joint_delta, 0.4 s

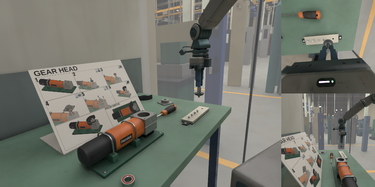R joints 10 22 1 107 0 51 -29, 527 -78 143, 0 0 -100, 35 -94 0, 13. Torso joints 519. Base. Camera -12 522 313, 85 -46 -25, -49 -87 -6

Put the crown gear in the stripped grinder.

R400464527525491513630487 B500500500
